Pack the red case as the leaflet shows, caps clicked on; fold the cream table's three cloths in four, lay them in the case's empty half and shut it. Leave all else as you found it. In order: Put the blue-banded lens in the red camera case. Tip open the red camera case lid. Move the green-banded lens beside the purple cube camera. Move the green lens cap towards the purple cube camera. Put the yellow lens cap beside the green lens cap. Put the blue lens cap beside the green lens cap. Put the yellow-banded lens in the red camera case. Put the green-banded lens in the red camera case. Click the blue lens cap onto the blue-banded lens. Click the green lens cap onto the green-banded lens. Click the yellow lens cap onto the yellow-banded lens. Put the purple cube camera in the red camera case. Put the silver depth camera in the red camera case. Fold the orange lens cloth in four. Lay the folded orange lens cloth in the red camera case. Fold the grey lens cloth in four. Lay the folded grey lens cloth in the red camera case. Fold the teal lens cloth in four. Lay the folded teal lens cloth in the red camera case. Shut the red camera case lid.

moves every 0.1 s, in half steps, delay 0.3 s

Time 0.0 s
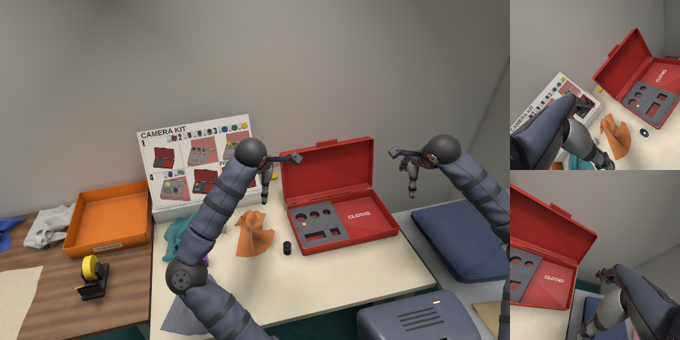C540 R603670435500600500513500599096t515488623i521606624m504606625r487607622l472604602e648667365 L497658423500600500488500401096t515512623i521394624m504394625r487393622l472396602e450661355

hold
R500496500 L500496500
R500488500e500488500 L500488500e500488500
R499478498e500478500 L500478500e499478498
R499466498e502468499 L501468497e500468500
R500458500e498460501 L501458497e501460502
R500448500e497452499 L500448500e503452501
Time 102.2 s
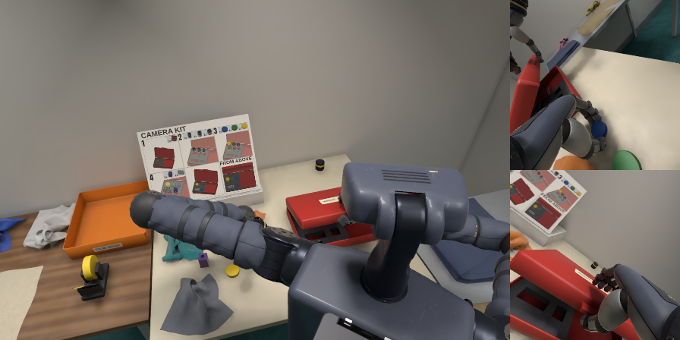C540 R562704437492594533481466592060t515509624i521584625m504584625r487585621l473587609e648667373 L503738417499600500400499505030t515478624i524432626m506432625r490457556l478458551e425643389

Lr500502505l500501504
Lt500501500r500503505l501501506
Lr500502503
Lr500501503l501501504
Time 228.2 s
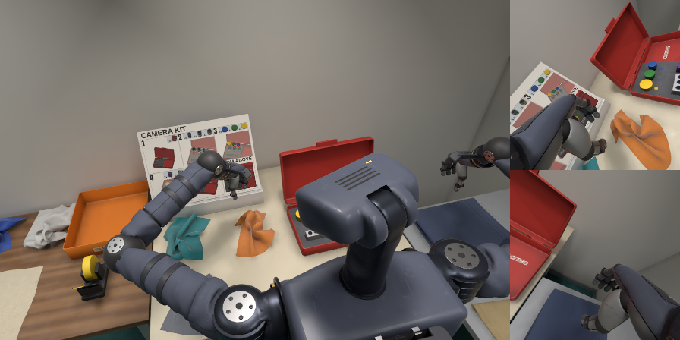C540 R646686451500600500496500600059t515510624i521584625m504584625r487585622l473586609e676654353 L473687449500600500461500408039t515480624i523426625m507426626r490460566l478461560e412655366

L497494486 B450498554
R499496494 B453498549
B464499538
B480499521
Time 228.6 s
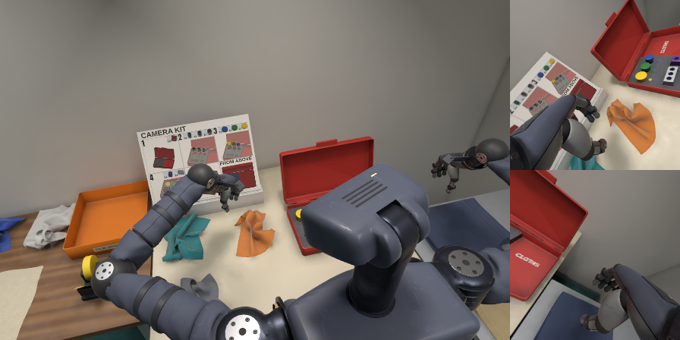C540 R635686447500600500485500599059t515510624i521584625m504584625r487585622l473586609e675654353 L463687426500600500471500404039t515480624i523426625m507426626r490460566l478461560e412655333

R500506509 L501504511
R501504506
hold
hold
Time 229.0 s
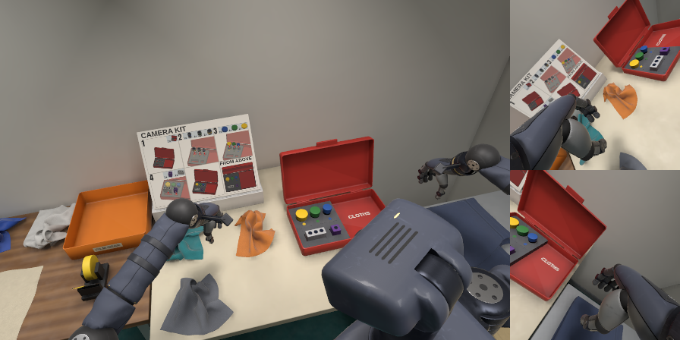C540 R626686442500600501476499597059t515510624i521584625m504584625r487585622l473586609e675654353 L456686405500600501480501402039t515480624i523426625m507426626r490460566l478461560e413656313

hold
hold
hold
hold
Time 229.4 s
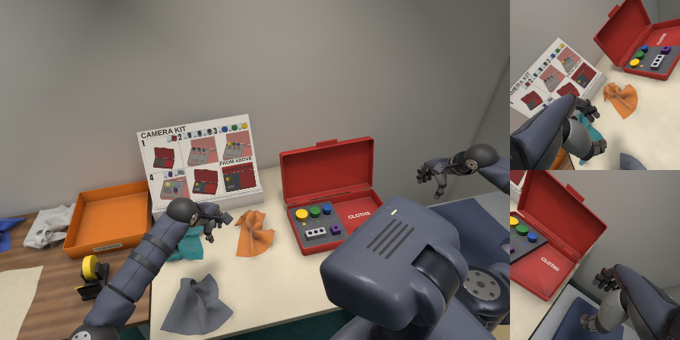C540 R626686442500600500476500597059t515510624i521584625m504584625r487585622l473586609e675654353 L457687406500600500480500402039t515480624i523426625m507426626r490460566l478461560e413656314

hold
hold
Rt500499500i500502500
Rt500494501i501507501m501504500r500493498l500498500
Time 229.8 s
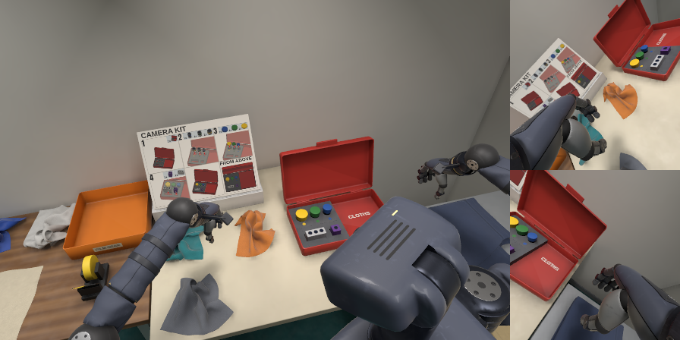C540 R626686443500600500476500597059t515510624i521584625m504584625r487585622l473586609e675654353 L457687406500600500480500402039t515480624i523426625m507426626r490460566l478461560e413656314

Rt500486501i502513501m501512501r501475488l502480499
Rt500482499i502518499m502518500r502458466l506458483
Rt500485498i502511499m502517500r503464452l506456459
Ri501508498r501483461l503474457
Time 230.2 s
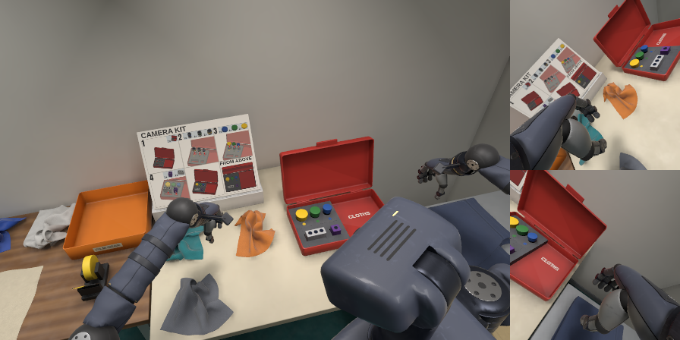C540 R626686443500600500476500597067t515506625i521589626m504587626r487580621l473585609e675654353 L457687406500600500480500402039t515480624i523426625m507426626r490460566l478461560e413656314

Rm501505499r501497481l500494471
Rl500502488
Rt500499500r500500498
Rr500500498l500501497
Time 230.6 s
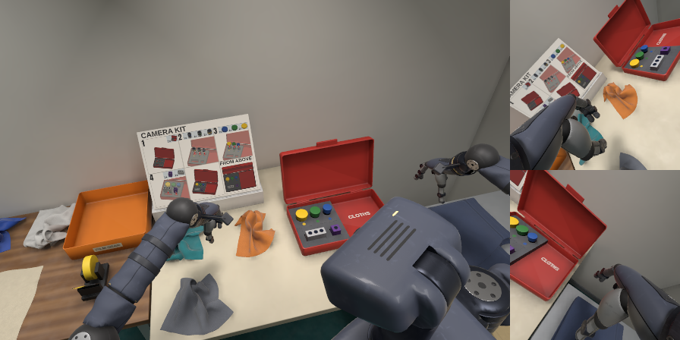C540 R626686443500600500476500597096t515489623i524604625m506605626r490540574l478537573e675654353 L457687406500600500480500402039t515480624i523426625m507426626r490460566l478461560e413656314

R495500498499500503500r500500498l501500498
R485502497498500508500r500500498
R473502496495502516500r500500498
R462502493492502523500
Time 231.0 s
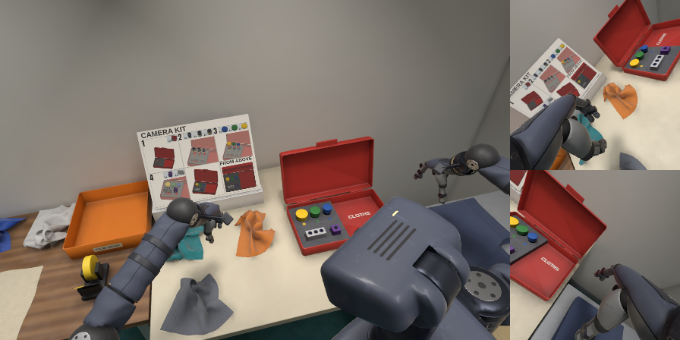C540 R626686443500600500476500597096t515488623i524606624m507607625r490540569l478539561e675654353 L457687406500600500480500402039t515480624i523426625m507426626r490460566l478461560e413656314

R454502491490504528500
R446500488488504533500
R439496487484506538500
R433492486481508544500
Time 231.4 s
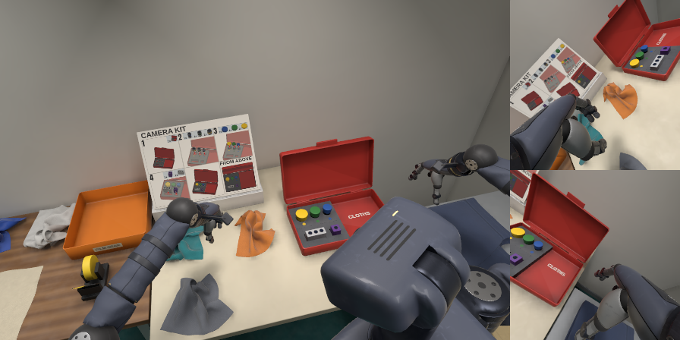C540 R619687441487599496477501597096t515488623i524606624m507607625r490540566l479539559e675654354 L457687406500600500480500402039t515480624i523426625m507426626r490460566l478461560e413656314

R428488484476510549500
R424480482472514554500
R423472483468516558500
R424464486462518561500
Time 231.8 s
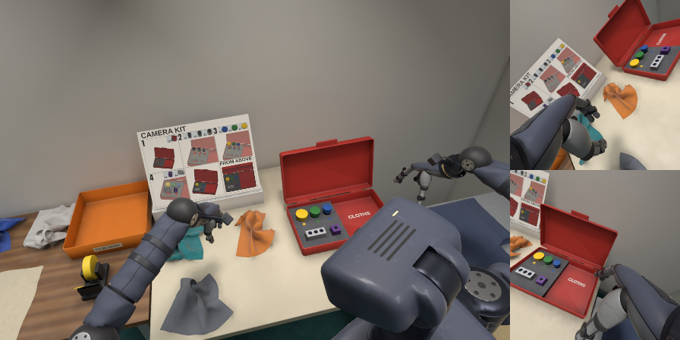C540 R604685438458589485481507598096t515488623i524606624m507607625r490540566l479539559e674654356 L457687406500600500480500402039t515480624i523426625m507426626r490460566l478461560e413656314

R429458490456520562500
R436452496451522565500
R445448503445526566500
R455446513438528567500
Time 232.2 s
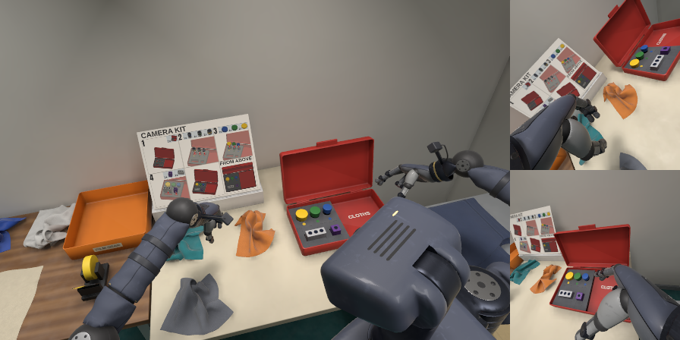C540 R586677434423558474486525596096t515488623i524606624m507607625r490540566l479539559e673654358 L457687406500600500480500402039t515480624i523426625m507426626r490460566l478461560e413656314

R464448522434530567500
R475454534429530567500
R484462543422532567500
R494470553418532567500
